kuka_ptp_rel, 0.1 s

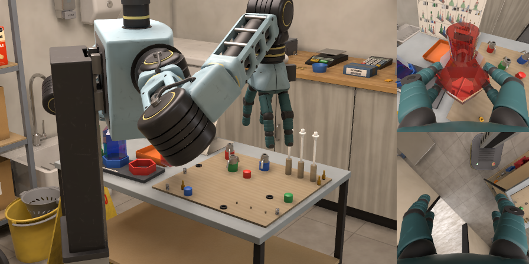R joints 108 104 -70 142 -62 115 134, 241 -339 485, 0 0 -100, 0 100 0, 112, tips 19 -66 131, 19 66 131, -19 66 131, -19 -66 131. L joints -59 15 21 127 145 51 -4, 231 528 178, 41 74 -53, 87 -49 0, 69, tips 18 42 131, 19 -43 131, -19 -43 131, -19 42 131. Torso joints 858. Base. Camera -138 -1297 839, 23 91 -33, 97 -25 -1

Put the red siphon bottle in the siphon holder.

L: PTP_REL {A1 2.42, A2 -1.27, A3 1.69, A4 -1.30, A5 0.73, A6 4.03, A7 0.51}
L: GRIP(54.1)
